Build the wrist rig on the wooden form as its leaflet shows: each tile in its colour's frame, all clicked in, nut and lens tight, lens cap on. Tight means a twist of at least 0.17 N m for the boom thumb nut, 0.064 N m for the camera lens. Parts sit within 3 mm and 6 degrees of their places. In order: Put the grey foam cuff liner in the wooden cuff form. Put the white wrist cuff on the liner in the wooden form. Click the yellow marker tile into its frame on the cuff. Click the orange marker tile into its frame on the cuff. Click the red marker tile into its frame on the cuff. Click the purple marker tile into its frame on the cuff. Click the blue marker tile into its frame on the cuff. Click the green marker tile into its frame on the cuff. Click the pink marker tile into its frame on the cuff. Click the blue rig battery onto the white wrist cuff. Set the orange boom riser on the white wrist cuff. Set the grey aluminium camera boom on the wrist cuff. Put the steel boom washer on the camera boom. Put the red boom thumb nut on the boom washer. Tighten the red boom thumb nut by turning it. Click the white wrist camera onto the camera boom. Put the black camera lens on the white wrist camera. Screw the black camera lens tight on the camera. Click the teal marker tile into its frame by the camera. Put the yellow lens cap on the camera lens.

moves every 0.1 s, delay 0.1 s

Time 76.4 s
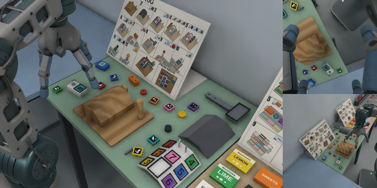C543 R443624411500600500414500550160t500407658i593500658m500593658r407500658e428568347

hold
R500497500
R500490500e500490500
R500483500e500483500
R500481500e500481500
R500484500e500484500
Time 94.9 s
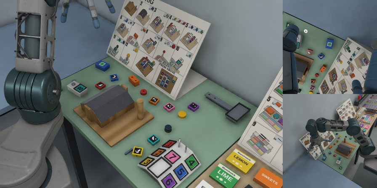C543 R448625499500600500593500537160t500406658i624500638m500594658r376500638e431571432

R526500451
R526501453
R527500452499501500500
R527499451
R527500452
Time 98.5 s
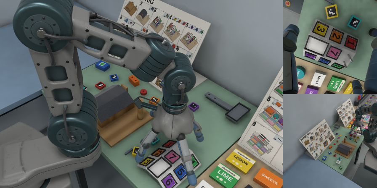C543 R514663375500600500594500535160t500406658i624500638m500594658r376500638e454560369

R500519500
R500516500
R500515500
R500515500
R500514500
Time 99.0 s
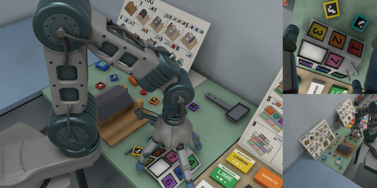C543 R515673375499600500594501535160t500406658i624500638m500594658r376500638e461560370

R500509500
hold
hold
hold
Rt500505500m500495500
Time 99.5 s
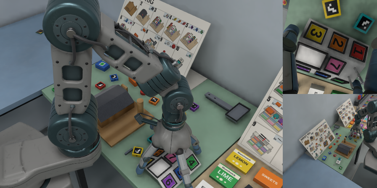C543 R515677375500600500594500535160t500406658i624500638m500594658r376500638e464561370

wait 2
Rt500503499m500496499
Rt500504500m500496500
Rt500503500m500498500
Rt500507502i499500501m500489503r501500501
Rt500516504i496500504m500474505r504500504
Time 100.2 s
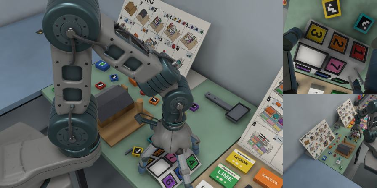C543 R515677375500600500594500535154t500414658i624500638m500587657r376500638e464561370

Rt500523504i493500506m500463504r507500506
Rt500521504i493500506m500465504r507500506
Rt500522503i493500506m500465503r507500506
Rt500521503i493500505m500466503r507500505
Ri493500505m500467503r507500505
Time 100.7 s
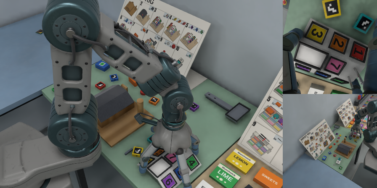C543 R515677375500600500593500536149t500416658i616500646m500584658r384500645e464561370

R500498500500501500500t500519503i494500504m500468503r506500504
R500489500t500518503i493500504m500469503r507500504
R499478501i494500504m500470503r506500504
R497464503i494500503r506500503
R493455507t500517503i495500503m500471504r505500503
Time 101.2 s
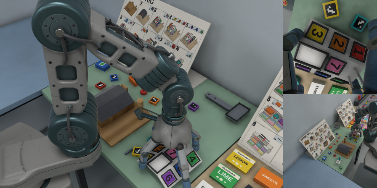C543 R514671376500600500594500535149t500416658i606500652m500584658r394500652e460560370

R488453514m500472504
R482457522i496500502r504500502
R475469531i498500501r502500501
R468481537
R465491541i498500501r502500501
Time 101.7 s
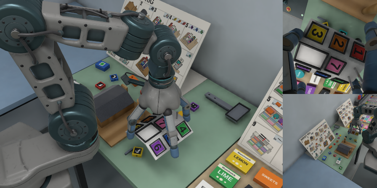C543 R505650387501600500594500535149t500416658i600500655m500584658r400500655e440561371

R464497542
R464500542
R464500542
R464500542
R464501542
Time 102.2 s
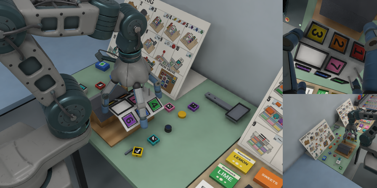C543 R486648410500600499594500534149t500416658i599500656m500584658r401500656e427563373

R465502542
R466504541
R469514536
R475525529
R485529517
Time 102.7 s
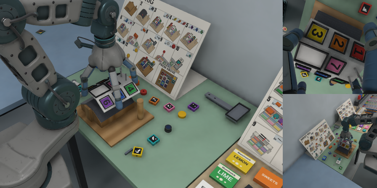C543 R468653431500600499594500534149t500416658i599500656m500584658r401500656e424562379

R494526507
R499515501
R500505500
hold
hold
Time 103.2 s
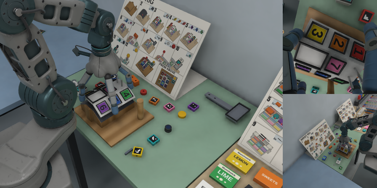C543 R465662434500600500594500535149t500416658i599500656m500584658r401500656e427561385

hold
hold
R499506499501498499500
R498512499501497499500
R499511499
R500508500e498499509
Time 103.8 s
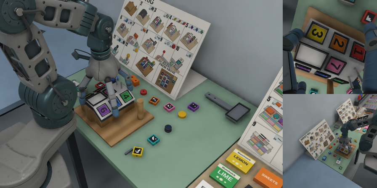C543 R465665434501600501593499537149t500416658i599500656m500584658r401500656e428561385

R500507500e494499513
R499506500e494499513
R500504500e496500508
hold
hold
